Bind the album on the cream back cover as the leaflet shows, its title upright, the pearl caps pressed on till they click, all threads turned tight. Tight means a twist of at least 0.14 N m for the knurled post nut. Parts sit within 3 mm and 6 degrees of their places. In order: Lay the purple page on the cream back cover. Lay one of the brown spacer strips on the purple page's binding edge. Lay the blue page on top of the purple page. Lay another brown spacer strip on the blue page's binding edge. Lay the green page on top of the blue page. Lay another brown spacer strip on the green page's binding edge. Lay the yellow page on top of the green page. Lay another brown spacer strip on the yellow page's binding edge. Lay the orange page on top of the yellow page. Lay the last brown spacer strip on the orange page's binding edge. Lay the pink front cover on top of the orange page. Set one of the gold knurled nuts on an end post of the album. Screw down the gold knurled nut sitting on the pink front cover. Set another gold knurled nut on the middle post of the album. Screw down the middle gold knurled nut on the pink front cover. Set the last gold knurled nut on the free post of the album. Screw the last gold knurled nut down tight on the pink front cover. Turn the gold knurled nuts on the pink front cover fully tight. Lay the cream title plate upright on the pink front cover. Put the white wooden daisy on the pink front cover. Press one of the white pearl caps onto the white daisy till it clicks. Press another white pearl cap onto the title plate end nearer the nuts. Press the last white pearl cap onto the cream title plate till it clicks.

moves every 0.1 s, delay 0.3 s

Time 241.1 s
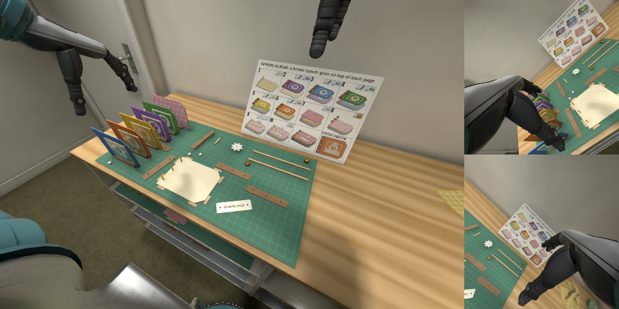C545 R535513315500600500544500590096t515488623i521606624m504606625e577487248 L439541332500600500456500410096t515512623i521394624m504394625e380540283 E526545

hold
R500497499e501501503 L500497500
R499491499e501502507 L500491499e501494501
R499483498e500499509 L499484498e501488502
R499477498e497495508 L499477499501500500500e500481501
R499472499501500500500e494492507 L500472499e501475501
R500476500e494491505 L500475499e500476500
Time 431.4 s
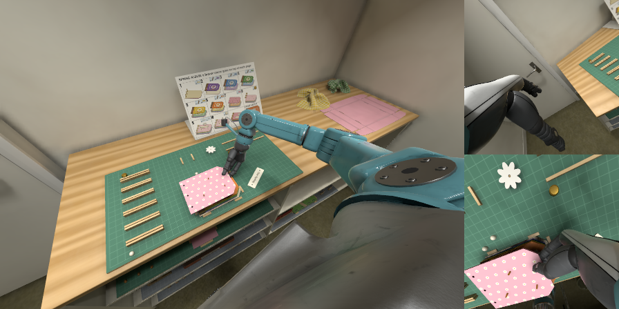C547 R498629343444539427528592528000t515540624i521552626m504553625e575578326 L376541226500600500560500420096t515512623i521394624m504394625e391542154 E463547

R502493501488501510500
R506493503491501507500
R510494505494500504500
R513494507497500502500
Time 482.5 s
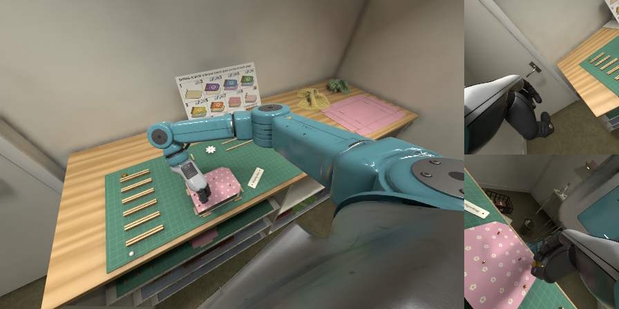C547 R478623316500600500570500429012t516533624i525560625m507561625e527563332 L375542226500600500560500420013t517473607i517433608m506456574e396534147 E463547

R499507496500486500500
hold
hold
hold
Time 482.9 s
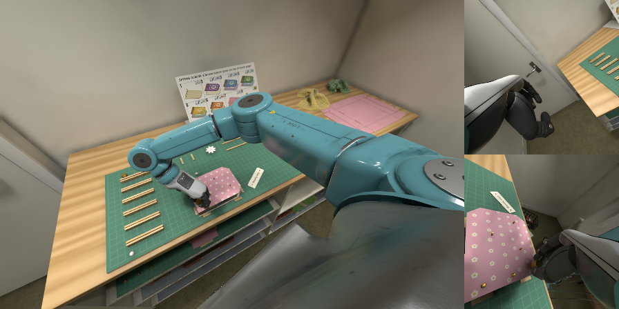C547 R477626312500600500594500467012t516533624i525560625m507561625e517558329 L375543226500600500560500420013t517473607i517433608m506456574e396534147 E463547

hold
R499503500
R499506500
R500507500
R500506500
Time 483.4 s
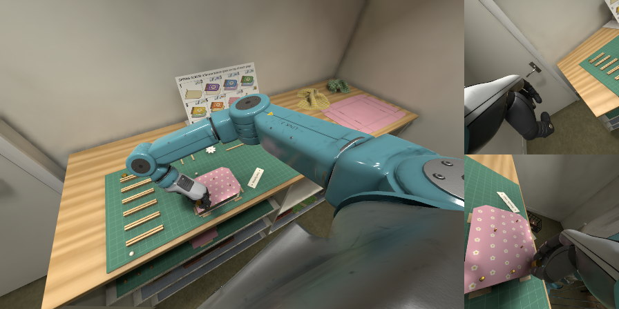C547 R477627312500600500596500471012t516533624i525560625m507561625e516558328 L375543226500600500560500420013t517473607i517433608m506456574e396534147 E463547

hold
R500501500
hold
hold
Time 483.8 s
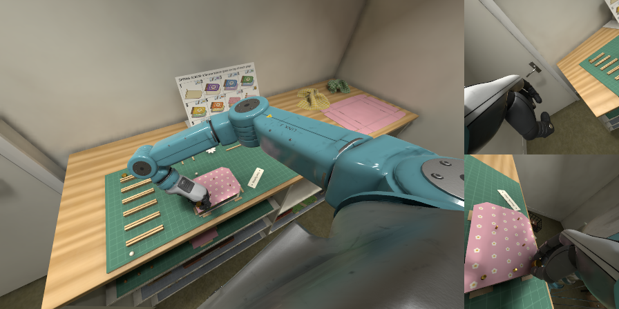C547 R476630312500600500596500471012t516533624i525560625m507561625e516559328 L375543226500600500560500420013t517473607i517433608m506456574e396534147 E463547

hold
R500501500500508500500t501513496i498493498m499494498
R500501500500518500500t501514496
R500501500500533500500t502515495i498492497m500493497
R500501500500546500500e523505510
R500501500499553500500
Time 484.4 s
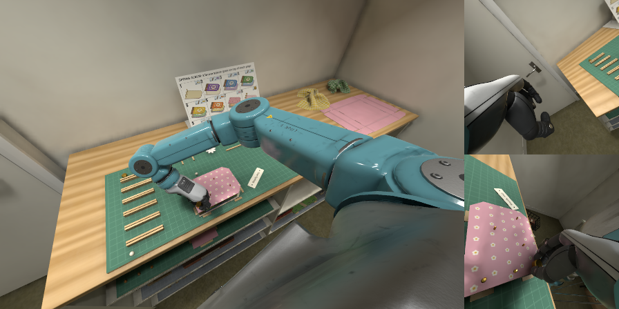C547 R476630312500600500593500463012t515533624i524559625m506561625e516560328 L375543226500600500560500420013t517473607i517433608m506456574e396534147 E463547

R500501500499555500500
R500500500500555500500e545504513
R500500500500555500500
R500500499499555501500e550500508
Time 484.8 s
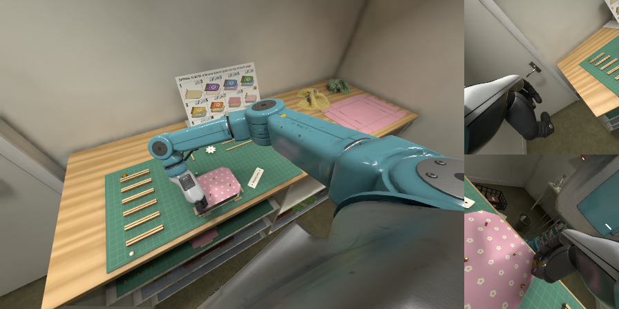C547 R476630312500600500550500414011t516534624i524560625m507560625e525562332 L375543226500600500560500420013t517473607i517433608m506456574e396534147 E463547

R500500500499554501500
R500501500499552500500
R500501500500550500500
R500500500500546500500e530492500
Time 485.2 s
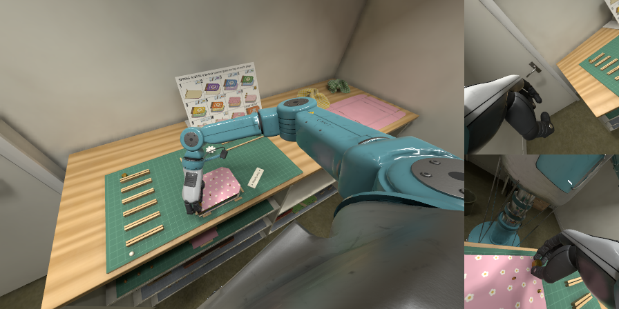C547 R476630312500600500472500404011t516534624i524559625m507560625e545563336 L375542226500600500560500420013t517473607i517433608m506456574e396534147 E463547

R500500500499542501500
R500500500499539501500
R500500499499539500500
R499500499500540500500
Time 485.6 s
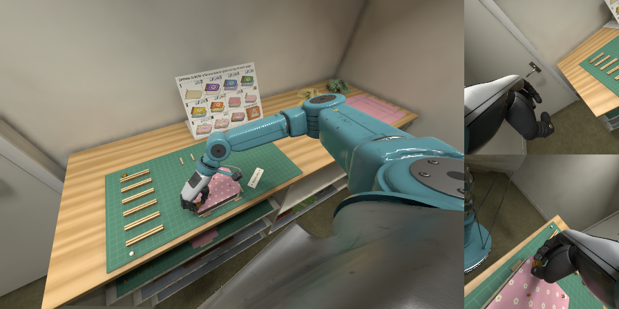C547 R477630312501600501416501445011t516534624i524559625m507560625e561561337 L375543226500600500560500420013t517473607i517433608m506456574e396534147 E463547

R499501499500543500500
R499500500500548500500
R499500500500553501500
R499500501500555501500
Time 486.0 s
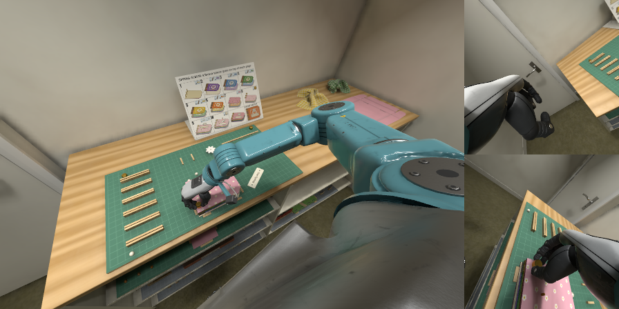C547 R477630311500600500400500500011t515533624i524559625m507560625e568565334 L375542226500600500560500420013t517473607i517433608m506456574e396534147 E463547

R499500501500556500500
R499500501500556499500e453535479
R500500500501547499500
R500500500501526499500
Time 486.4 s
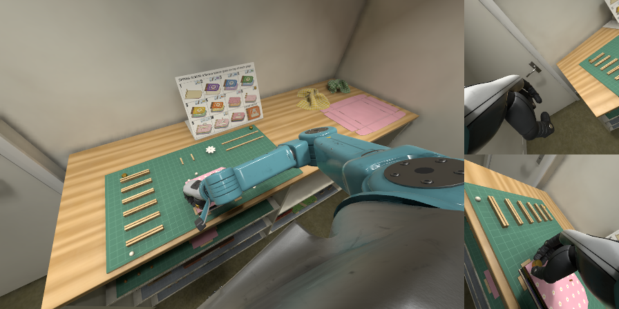C547 R476630311499600499428500569011t515533624i524559625m507560625e563579329 L375542226500600500560500420013t517473607i517433608m506456574e396534147 E463547

hold
hold
hold
R500499500500497499500t501509498i499496499m499496499
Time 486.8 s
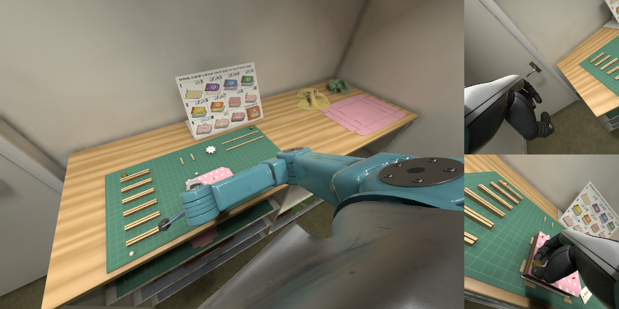C547 R476630311499600500473500596011t515533624i524559625m507560625e548591321 L375542226500600500560500420013t517473607i517433608m506456574e396534147 E463547

R500499500500491500500t500502500i500499500m500499500
R500499501500474500500t500499500i500501500m500501500
R500499501500455500500t500499500i500501500m501502500e537471521
R501499500500446500500t500499500i500502500m500503500
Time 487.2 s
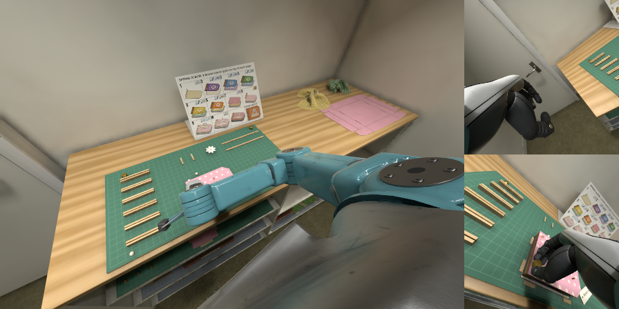C547 R476630311500600500472500596012t515533624i524560625m507561625e548591321 L375542226500600500560500420013t517473607i517433608m506456574e396534147 E463547

R501500500500445500500t500499500i500502500
R501500500500445500500t499499499e529462515
R501500500499446500500i500501500
R500499500499452500500i500502500e504464514
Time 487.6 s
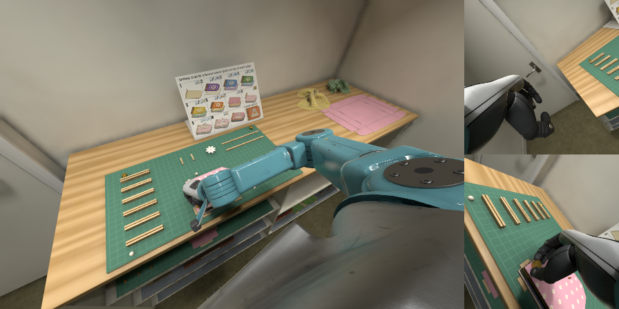C547 R476629311501600500419500559017t516531625i524562625m507563625e561581328 L375542226500600500560500420013t517473607i517433608m506456574e396534147 E463547

R499499501499458501500t500499500
R500500501499461500500
R500500501499462500500
R499500501499463500500m500501500
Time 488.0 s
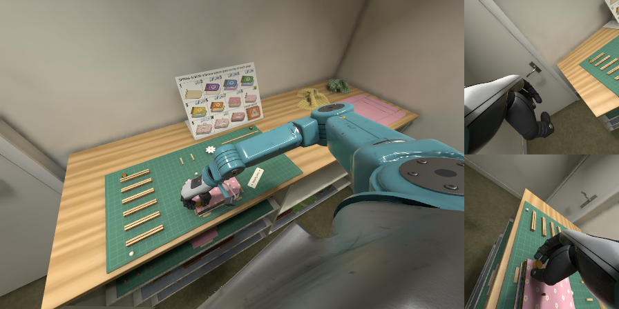C547 R477630311501600501401501488019t515530624i524564625m507564625e568566334 L375542226500600500560500420013t517473607i517433608m506456574e396534147 E463547

R499500501500460500500e476498503
R500500500500453500500
R499499499500447500500
R499500499499445500500e452504497
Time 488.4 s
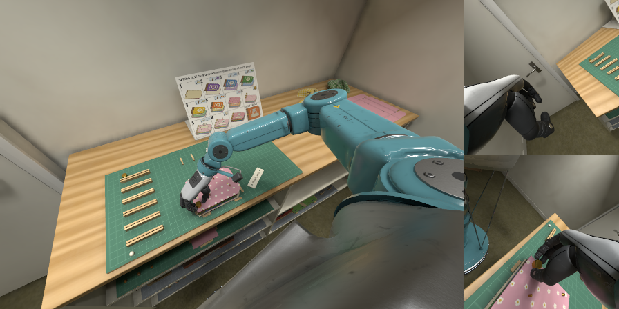C547 R477630312500600500418500443020t515529624i524564625m507564625e562559337 L375543226500600500560500420013t517473607i517433608m506456574e396534147 E463547

R500500499500444500500
R500500499501444499500
R500500499501444499500e450497488
R500500500501444499500
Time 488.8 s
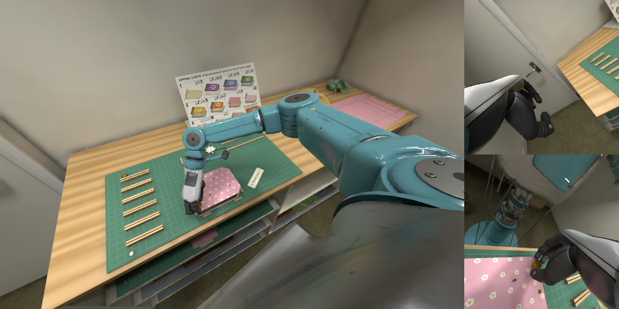C547 R476630312499600499487499401021t515529624i524564625m507565625e546561337 L375543226500600500560500420013t517473607i517433608m506456574e396534147 E463547

R500500501501444499500t500500501
R500500500501444500500e467493487
R500500500501449500500
R500500500501469499500
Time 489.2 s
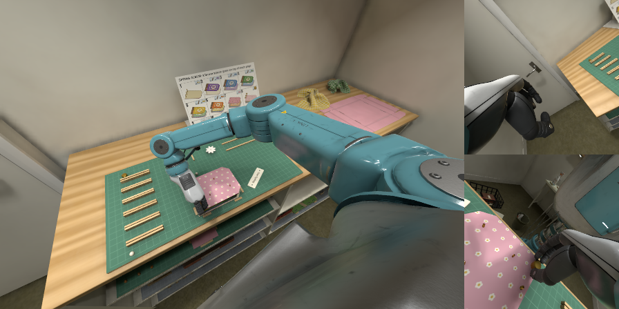C547 R476629311499600499564499423021t515529624i524564625m507565625e526560332 L375543226500600500560500420013t517473607i517433608m506456574e396534147 E463547

R500500500501489499500
hold
hold
R500501500500501500500t500505499i500497500m500497500
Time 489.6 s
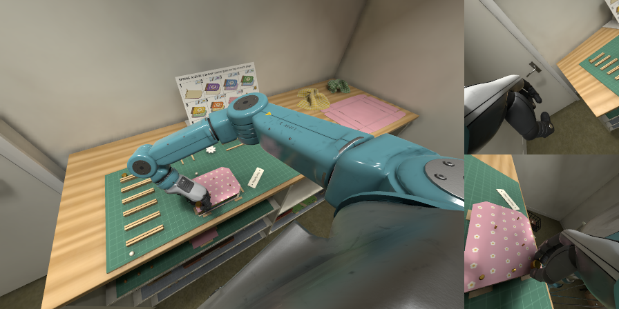C547 R476629311501600499596499471021t515529625i524564625m507565625e515557328 L375542226500600500560500420013t517473607i517433608m506456574e396534147 E463547

R500501500500502501500t500507499i500495500m500495500
R500501500500503501500t500501500i500495500m500495500
R501500500500504500500i499495500m500495500
R501500500500507499500i499500500m500495500
R500500501500514500500t500504499i499498499m500499499
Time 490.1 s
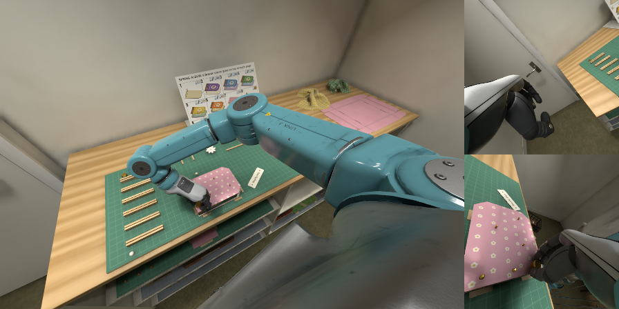C547 R476629311500600499596499471018t515530625i524563625m507563625e515557328 L375542226500600500560500420013t517473607i517433608m506456574e396534147 E463547

R499501501500530500500t501512497i499496498m500498498e513502506
R500501500500546500500t502514496i499494498m499496498
R500500500500553500500m499495498
R501500500500554500500t502513496i499493498m499494497e539504514
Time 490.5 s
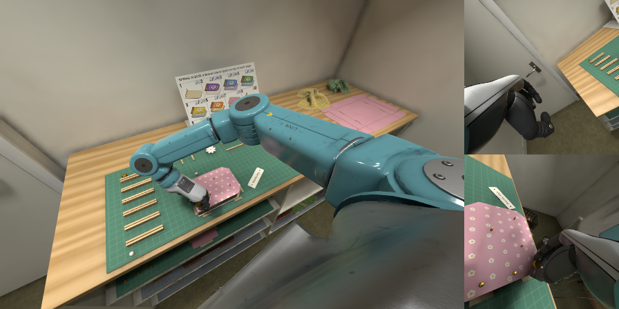C547 R477629311500600499591499459015t515530625i524560626m507559626e517558329 L375542226500600500560500420013t517473607i517433608m506456574e396534147 E463547

R501500500500554500500t502514496m500494497
R500500500499554501500t503515495i499492497m500493497
R500500500499554501500e550499509
R501500500500554501500i498493498
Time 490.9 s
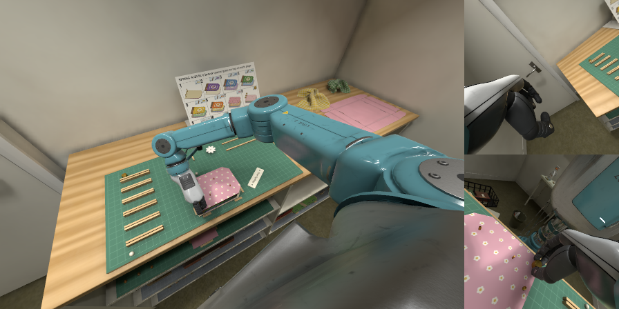C548 R476630311500600500541500409012t514532624i524559625m506559625e529560333 L375542226500600500560500420013t517473607i517433608m506456574e396534147 E463547

R501499500500552500500
R500500500500550501500e538492501
R500500500500545501500
R500500499500540501500
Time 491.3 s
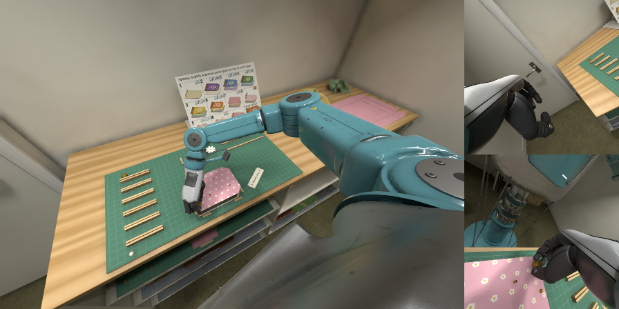C547 R476630312500600500463500407011t514533624i524559625m506559625e549560337 L375542226500600500560500420013t517473607i517433608m506456574e396534147 E463547

R500500499499537501500
R501500499499536501500
R500500499500537500500
R500500499500538500500
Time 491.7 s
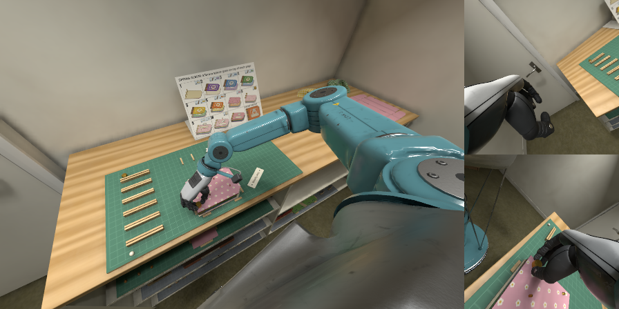C547 R476630312501600500413501451011t515533624i524559626m506559625e562557338 L375543226500600500560500420013t517473607i517433608m506456574e396534147 E463547

R500500499500544500500
R499500500500551500500
R499500500500554500500
R499500500501555500500
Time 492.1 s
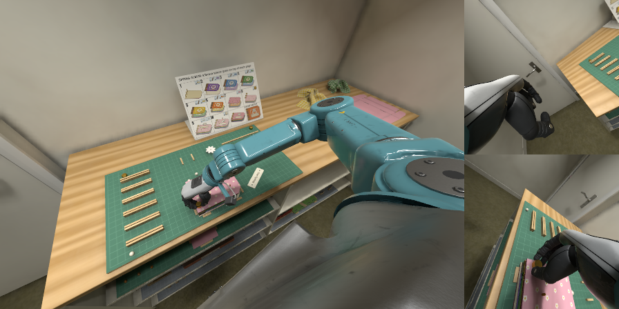C547 R477630311500600500400500502011t514533624i524559626m506559625e567564335 L375543226500600500560500420013t517473607i517433608m506456574e396534147 E463547

R499500500501555500500e456534483
R500500500500553500500
R500499500501535499500
R501500499501514499500
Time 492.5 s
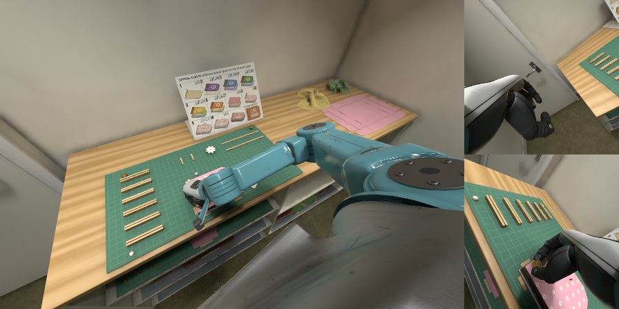C547 R476630312500600499429500571011t515533624i524559626m506559625e559579329 L375542226500600500560500420013t517473607i517433608m506456574e396534147 E463547

hold
R500500500500500499500
R500499500
hold
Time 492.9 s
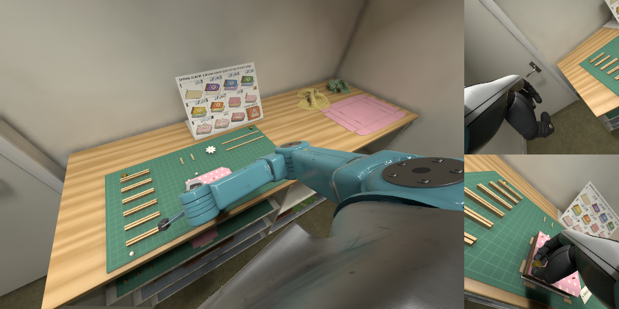C547 R477630312499600500474500596011t515533624i524559626m506559625e547588323 L375543226500600500560500420013t517473607i517433608m506456574e396534147 E463547

Rt501512497i499493498m500494498
R500499500500498500500t500504499i500497499m500498499
R500499500500493500500t500499500i500501500m500501500
R500499500500475500500t500499500
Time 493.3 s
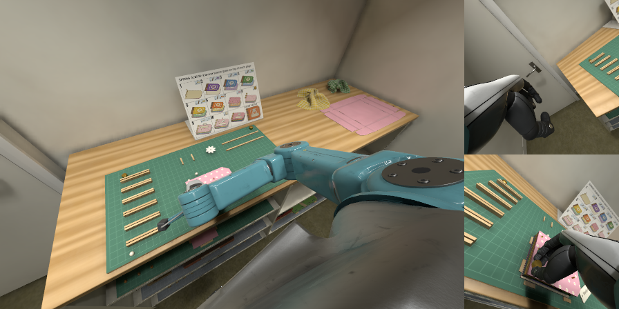C547 R477630312500600500474500596011t515533624i524559626m506559625e547588323 L375543226500600500560500420013t517473607i517433608m506456574e396534147 E463547

R500499500500456500500t500499500i499502500m500502500e535472520
R500499500500446500500t500498500i500502500m500502500
R501499500500444500500i500503500m500503500
R501499499499445500500i500502500m500502500e531463513
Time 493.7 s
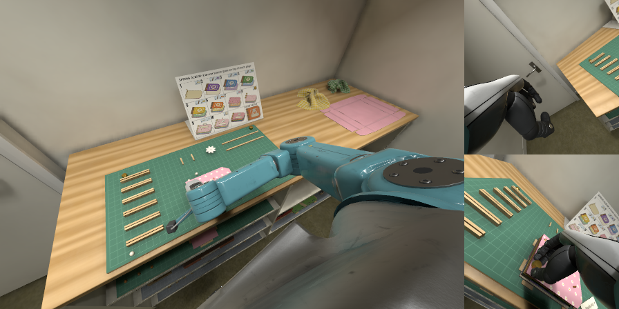C547 R476630312500600500450500587015t515530624i524561626m506561625e551585325 L375543226500600500560500420013t517473607i517433608m506456574e396534147 E463547

R501500499499447500500i500503500m500502500
R500500500499452501500i500502500
R499499501499459501500e494466511
R499499502499463500500
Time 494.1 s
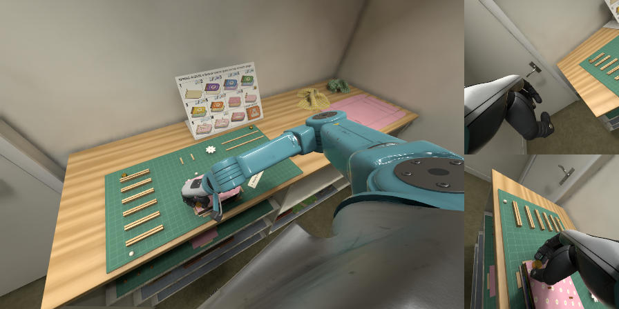C547 R477629311501600501406501533020t515529624i524563626m506563625e566570333 L375542226500600500560500420013t517473607i517433608m506456574e396534147 E463547

R500499502500465500500
R499500501500466500500
R499500501500466500500
R499500500499460500500i500499500e476505501
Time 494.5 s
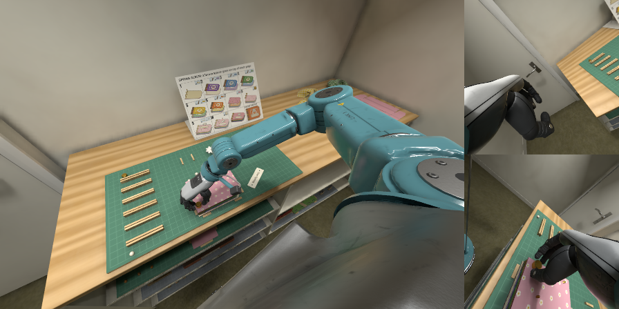C547 R477630311500600500404500471021t515529624i524565626m506564625e564557337 L375543226500600500560500420013t517473607i517433608m506456574e396534147 E463547

R500500499499452500500
R499500499500446500500
R500500499500444500500e452505495
R500500499500444499500
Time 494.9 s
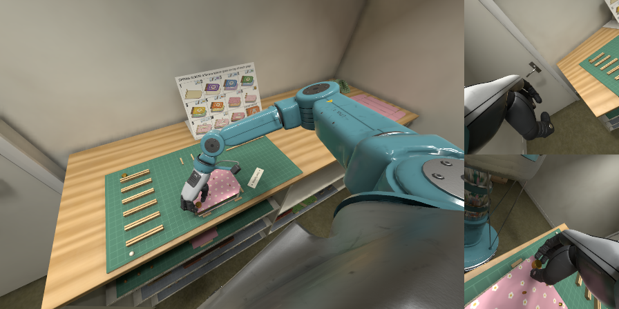C547 R477630312500600500439500420021t515529624i524565626m506564625e556555338 L375543226500600500560500420013t517473607i517433608m506456574e396534147 E463547

R500500500501444499500
R500500500501444500500e452497487
R500500501501444500500
R500500500502444499500
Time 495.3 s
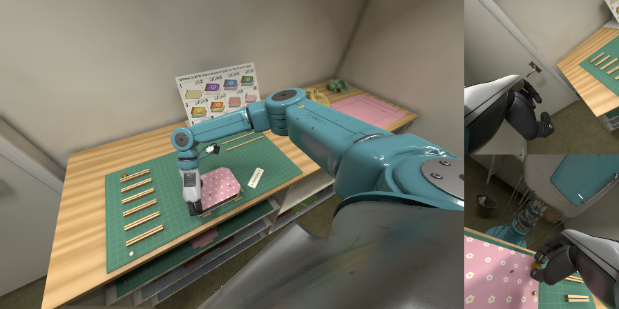C547 R476629311499600499516499401021t515529624i524564626m506564625e538558336 L375543226500600500560500420013t517473607i517433608m506456574e396534147 E463547

R500500500502444499500e466492485
R500500501501456500500
R500500501501478500500
hold
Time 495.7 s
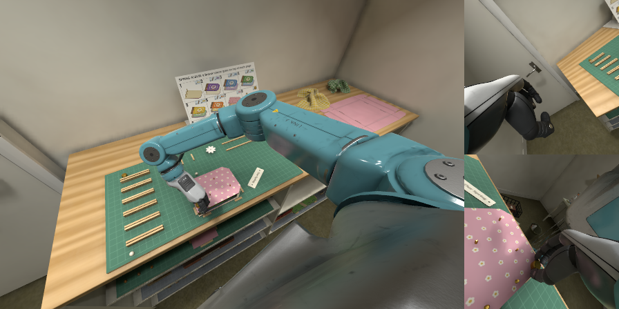C547 R476629311500600499583499444021t515529624i524564626m506564625e520557331 L375542226500600500560500420013t517473607i517433608m506456574e396534147 E463547

hold
hold
R500501500500501500500t500505500i500494500m500495500
R500501500500502500500
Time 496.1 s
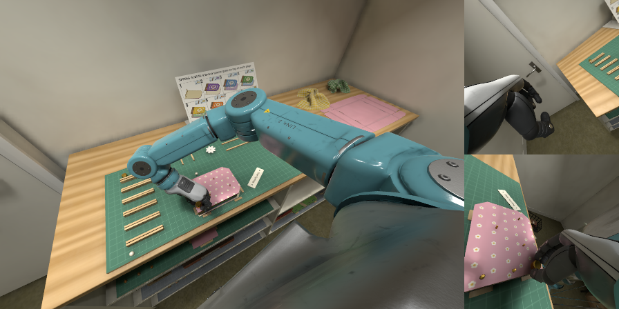C547 R477629311500600499596500471021t515529624i524564626m506564625e514555328 L375542226500600500560500420013t517473607i517433608m506456574e396534147 E463547

R500501500500503500500t500505500i500493500m500495500
R500500500500503500500t500499500i500498500m500494500
R500500500500507500500t501504499i499496499m500498499
R500501500500514500500t501511497i499494498m500497498
R500501500500530500500t502517495i498492497m500495497
